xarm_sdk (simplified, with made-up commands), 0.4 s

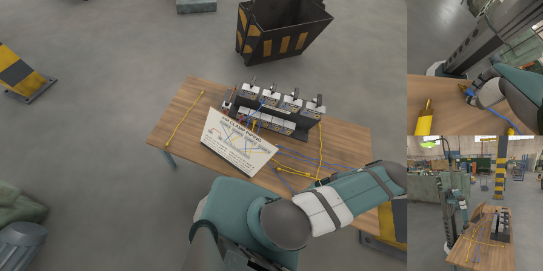R 307 -282 836, 5 8 -100, -76 64 1, 12, tips 15 31 124, 21 59 126, 4 57 125. Base. Head 23 63. Camera -3 199 1811, 42 18 -89, 40 -92 0
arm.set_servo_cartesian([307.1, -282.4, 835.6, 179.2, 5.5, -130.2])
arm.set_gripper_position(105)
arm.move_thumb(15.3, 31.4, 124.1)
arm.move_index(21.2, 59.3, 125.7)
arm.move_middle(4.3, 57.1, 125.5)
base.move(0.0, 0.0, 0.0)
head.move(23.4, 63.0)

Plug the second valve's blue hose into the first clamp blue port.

arm.set_servo_cartesian([308.2, -284.1, 849.8, 179.5, 5.8, -130.2])
arm.set_gripper_position(0)
arm.move_thumb(17.3, 55.4, 116.1)
arm.move_index(20.2, 44.3, 119.8)
arm.move_middle(4.3, 48.1, 121.4)
base.move(-0.1, 0.0, 0.0)
